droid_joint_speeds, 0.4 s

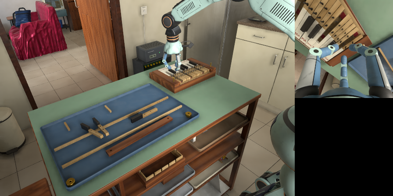R joints -10 50 67 -8 58 -95, 621 90 933, 2 -9 -100, -33 94 -10, 31, tips 0 -24 147, 20 12 147, -20 12 146. Torso joints 305. Base. Camera -158 784 1415, 70 -46 -55, -57 -82 -5

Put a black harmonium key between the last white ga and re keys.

[-0.41, -0.15, 0.32, 0.03, -0.21, -0.58, 0.78, 0.000, 0.000, 0.000, 0.000, 0.000, 0.000, 0.000, 0.000, 0.000, 0.000, 0.000, 0.000, 0.000]
